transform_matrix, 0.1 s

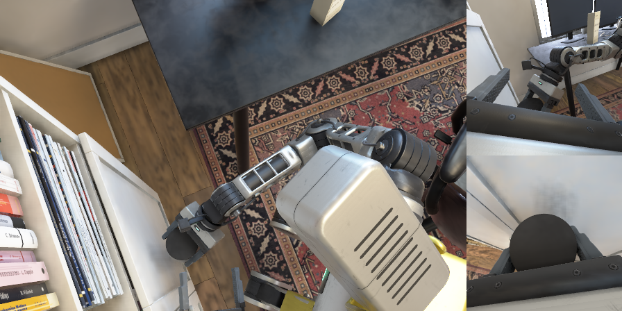R 403 90 741, 35 69 -63, 89 -45 0, 78. L 303 114 892, 47 -88 -7, -82 -40 -41, 110. Camera 281 57 1958, 7 -19 -98, -93 -37 1
right matrix: 0.288 0.891 0.351 0.403 0.560 -0.454 0.693 0.090 0.777 -0.003 -0.630 0.741; gripper: 0.078
left matrix: -0.335 -0.818 0.468 0.303 -0.250 -0.401 -0.881 0.114 0.908 -0.412 -0.070 0.892; gripper: 0.110

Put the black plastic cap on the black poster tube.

right matrix: 0.308 0.891 0.333 0.404 0.597 -0.454 0.661 0.092 0.741 -0.005 -0.672 0.735; gripper: 0.068
